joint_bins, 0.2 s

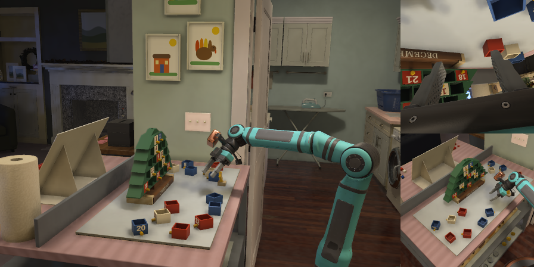R joints 21 -16 109 44 73 -78, 571 -33 132, 47 53 -71, -76 65 -1, 63. Base. Camera 71 1576 638, 31 -93 -19, -95 -32 2

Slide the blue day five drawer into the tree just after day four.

133 123 142 131 141 102 153 128 128 128
